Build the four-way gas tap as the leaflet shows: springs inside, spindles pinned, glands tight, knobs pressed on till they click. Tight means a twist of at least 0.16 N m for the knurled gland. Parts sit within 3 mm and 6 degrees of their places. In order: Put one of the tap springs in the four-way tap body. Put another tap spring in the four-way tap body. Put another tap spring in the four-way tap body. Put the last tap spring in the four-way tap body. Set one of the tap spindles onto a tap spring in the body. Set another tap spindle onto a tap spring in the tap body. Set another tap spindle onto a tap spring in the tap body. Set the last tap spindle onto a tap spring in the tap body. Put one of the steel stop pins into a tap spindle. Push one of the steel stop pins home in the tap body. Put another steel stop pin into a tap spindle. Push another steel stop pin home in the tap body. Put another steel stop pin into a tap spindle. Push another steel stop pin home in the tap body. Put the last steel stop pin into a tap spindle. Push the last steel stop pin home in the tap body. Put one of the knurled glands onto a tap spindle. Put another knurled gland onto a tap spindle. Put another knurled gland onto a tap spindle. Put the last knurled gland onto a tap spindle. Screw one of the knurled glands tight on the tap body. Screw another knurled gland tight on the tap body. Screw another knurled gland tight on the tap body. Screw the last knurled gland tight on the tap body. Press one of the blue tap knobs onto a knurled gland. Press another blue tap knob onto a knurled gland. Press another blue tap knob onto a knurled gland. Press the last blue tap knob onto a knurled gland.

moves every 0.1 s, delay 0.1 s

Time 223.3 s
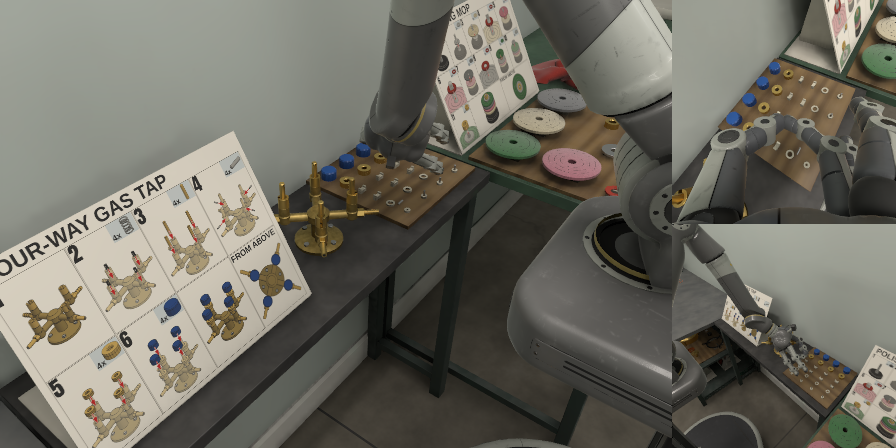C537 R531646507505565576598512484000t500491674i530594676m500506676r470595676e538514411

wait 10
Rt500508497m500487494
Rt500497502i500505498m500499500r500505498
Rt500467510i500515492m500531509r500515492
Rt500442509i500519490m500564507r500521487
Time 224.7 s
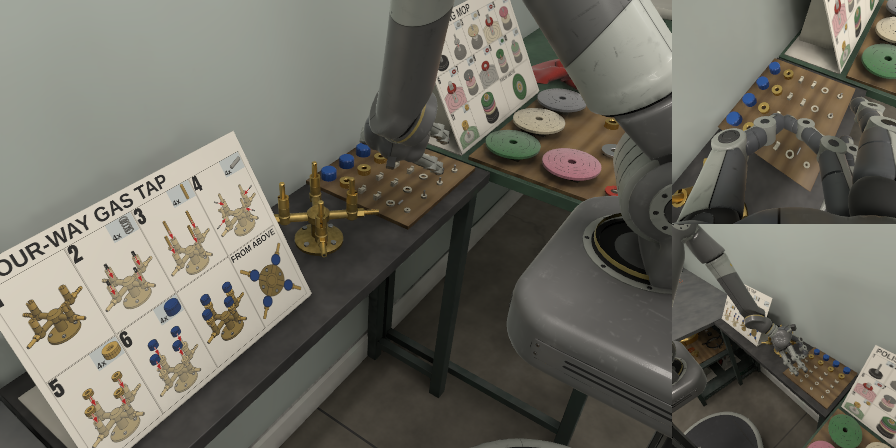C537 R531647507505565576598512484001t500485677i530599674m500510679r470599674e538514411

Rt500427501i500522486m500574502r500521486
Rt500445495i500518487m500549497r500516489
Rt500465492m500532492r500510492
Rt500481493r500506495
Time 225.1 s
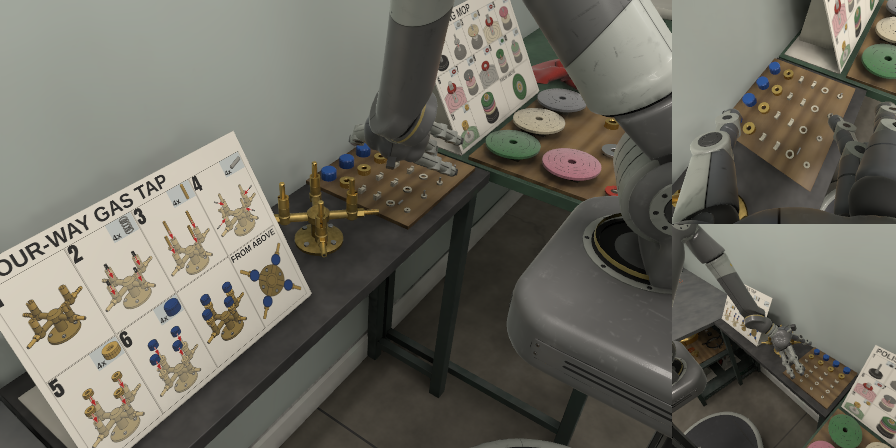C537 R531647507505565576598512484139t500417680i530622659m500580682r470622660e538514411

Rt500490496
Rt500498497m500499498
Rt500509499i500501499m500489500
Rm500488500
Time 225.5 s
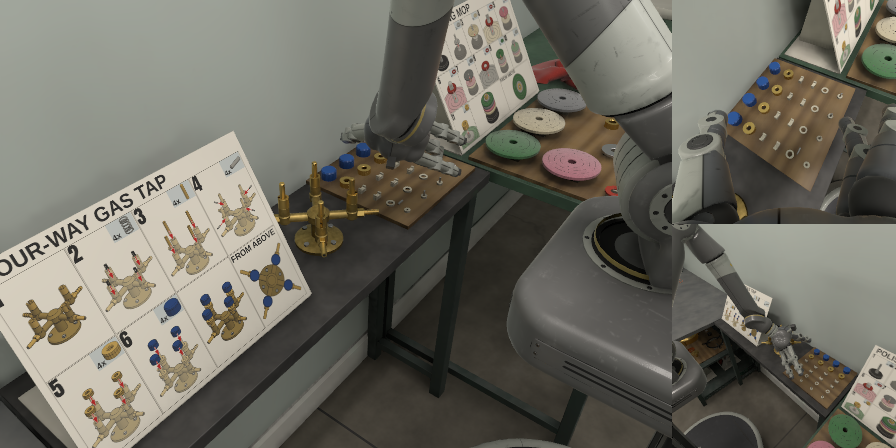C537 R531647507505565576598512484148t500413677i530624657m500584678r470625657e538514411

Rt500511499m500489500
Rt500508499m500489499
Rt500507499m500489499
Rt500506500m500489500
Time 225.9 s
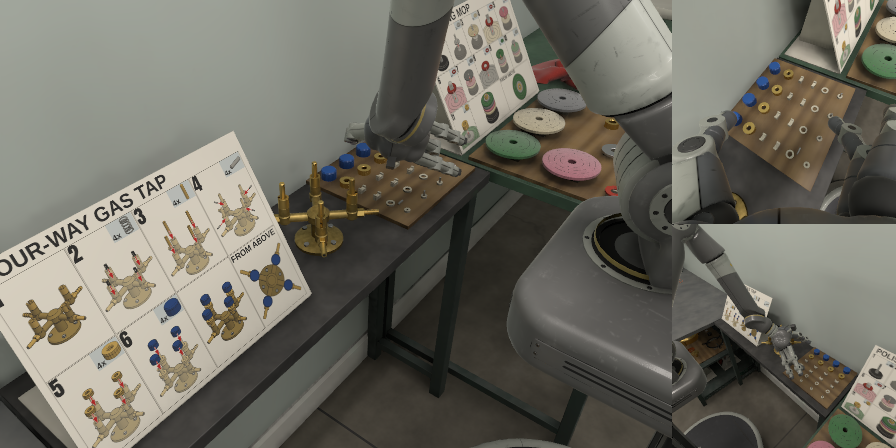C537 R531647507505565576598512484121t500424676i530625657m500569678r470625657e538514411

Rt500507500m500488500
Rt500508500m500487500
Rt500508500m500488500
Rt500509500m500488500
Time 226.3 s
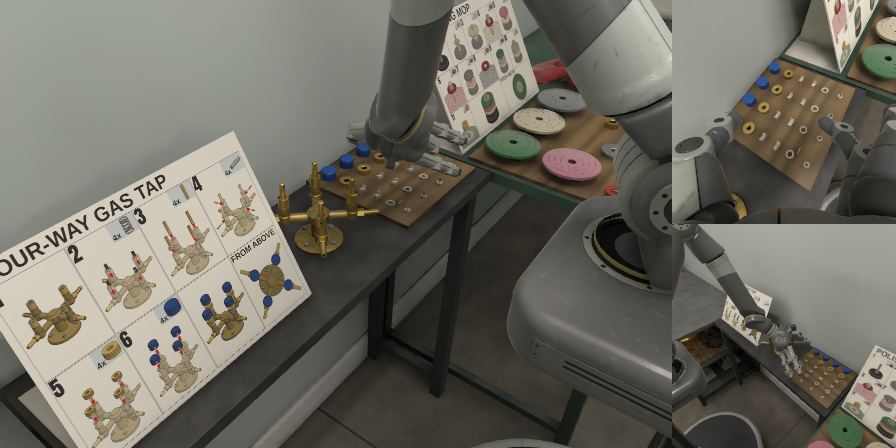C537 R531647507505565576598512484100t500432676i530625657m500555678r470625657e538514411

Rt500509500m500488494
Rt500509500m500488490
Rt500510500m500487483
Rt500510500m500488487
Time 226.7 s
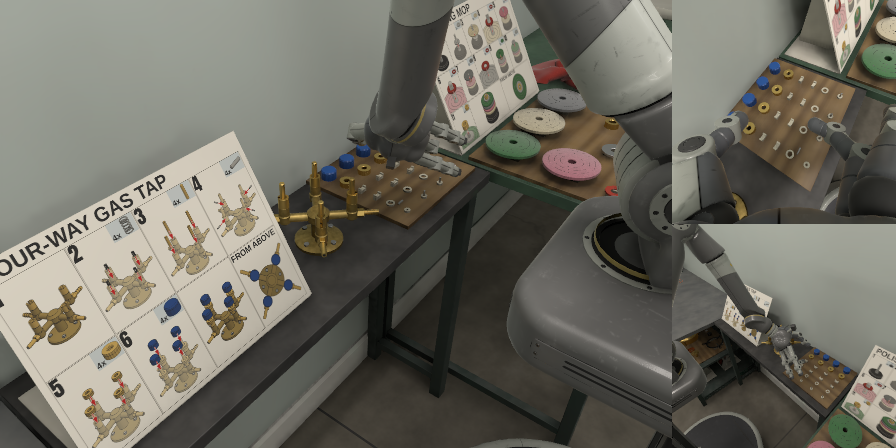C537 R531647507505565576598512484074t500441676i530625657m500539668r470625657e538514411

Rt500510500m500489492
Rt500510495m500490498
Rt500512489m500487499
Rt500512485m500489500
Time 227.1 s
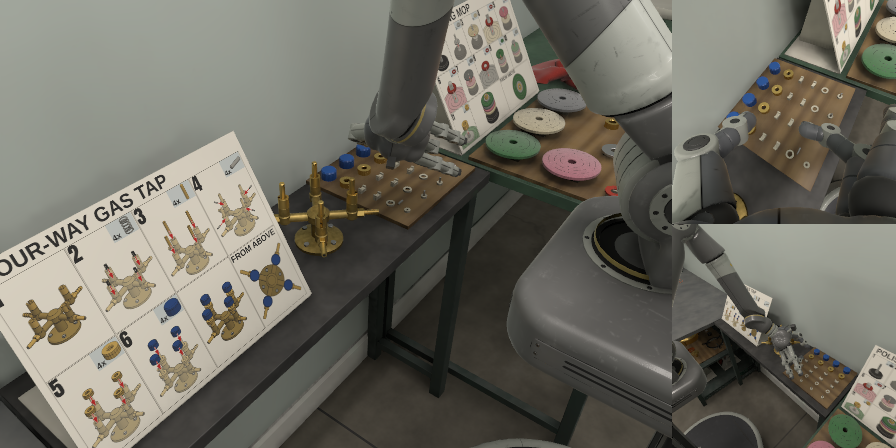C537 R531647507505565576598512484048t500454672i530625657m500526660r470625657e538514411

Rt500512486m500495500
Rt500510490m500496500
Rt500508495
Rt500506499
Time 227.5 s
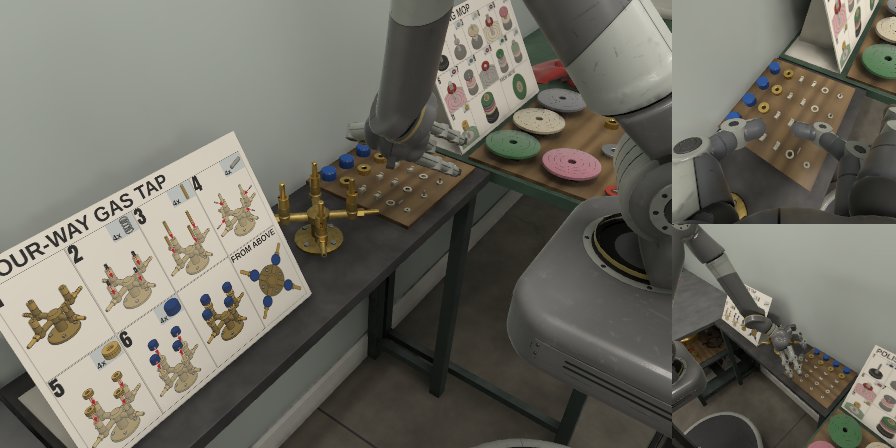C537 R531647507505565576598512484027t500468657i530625657m500518660r470625657e538514411

Rt500505501
Rt500508501
hold
Rt500506500
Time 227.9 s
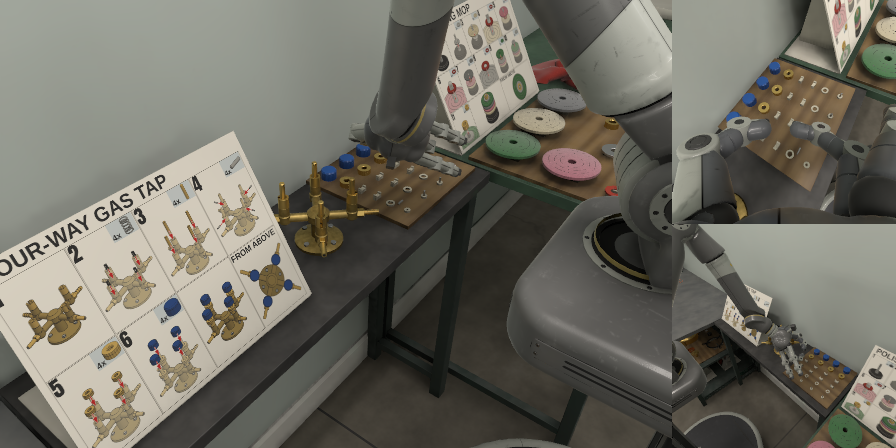C537 R531647507505565576598512484020t500475658i530625657m500518660r470625657e538514411

Rt500505500
Rt500500499
Rt500502498i500498502m500494497r500498502
Rt500502500i500501500m500500501r500501500
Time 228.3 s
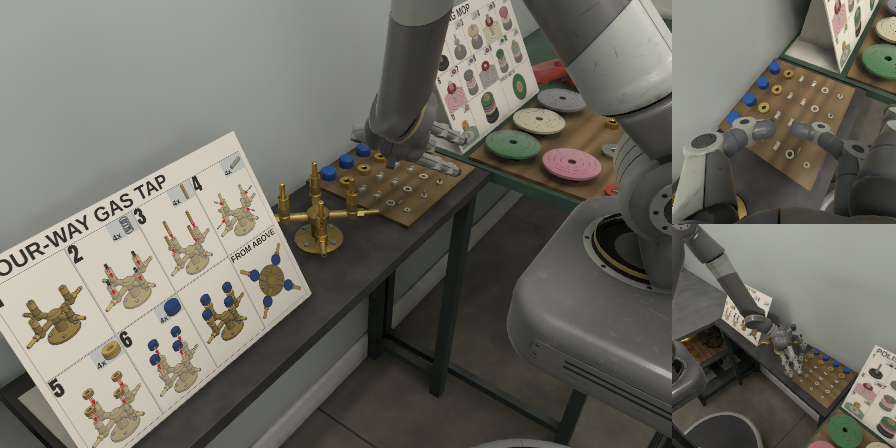C537 R531647507505565576598512484016t500478658i530624657m500517660r470625657e538514411

Rt500503499i500498502m500496498r500498502
Rt500502501i500500499m500503502r500500499
Rm500502501
Ri500504497m500503501r500502498
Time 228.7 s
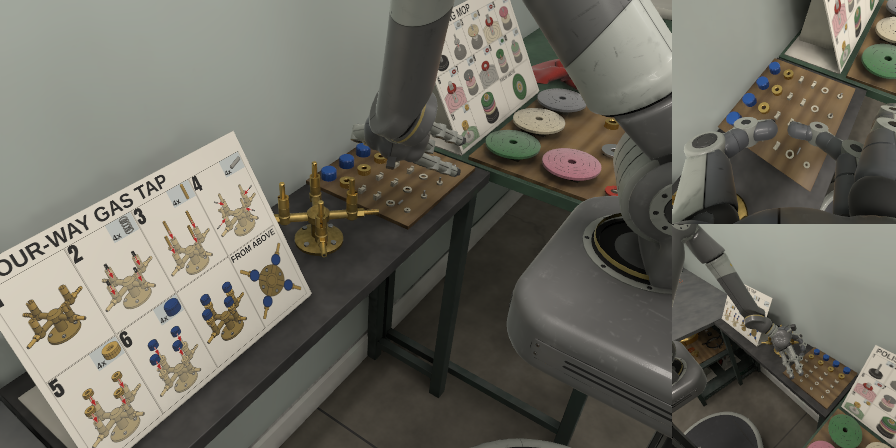C537 R531647507505565576598512484013t500480658i530621661m500516660r470621660e538514411

Ri500503497r500503497
Ri500505496r500503497
Ri500502498r500505496
Ri500501499r500503497
